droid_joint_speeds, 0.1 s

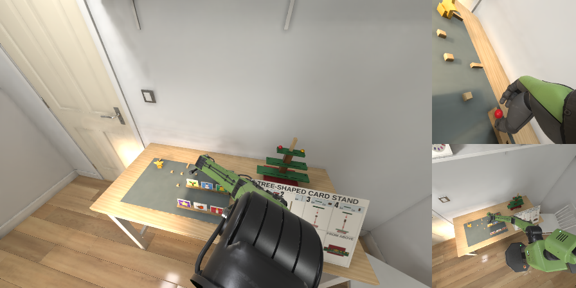R joints 10 41 65 -53 38, 465 -606 49, -13 -29 -95, 73 -68 10, 33, tips 15 23 124, 23 70 125, 6 71 125, -10 40 66. Torso joints 779. Base. Head -60 39. Camera 92 -75 766, 39 -68 -63, -87 -50 0

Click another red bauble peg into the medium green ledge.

[0.04, -0.05, -0.18, 0.16, -0.03, 0.66, 0.000, 0.000, 0.000, 0.000, 0.000, 0.000, 0.000, 0.000, 0.000, 0.000, 0.000, 0.000, 0.000, 0.000, 0.000, 0.00, 0.00, 0.00]
